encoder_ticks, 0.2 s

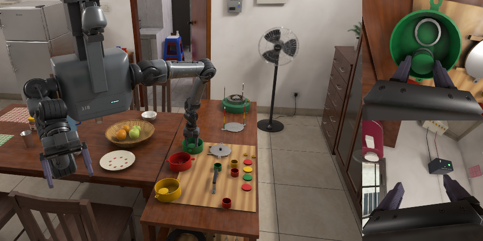R joints 49 -3 2 103 -16 -101 13, 674 -225 621, 78 0 -62, 0 100 0, 94. L joints -6 87 -111 95 28 -8 46, -109 560 58, 0 0 -100, 65 76 0, 52. Torso joints 561. Base. Camera 1439 -257 1144, -80 39 -46, 45 89 -3
2610,2011,2076,3220,1861,897,2200,94,1977,3034,780,3132,2365,1959,2576,52,561,0,0,2048

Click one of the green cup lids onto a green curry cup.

2610,2011,2076,3220,1861,897,2200,94,1977,3022,782,3120,2362,1957,2581,42,561,0,0,2048
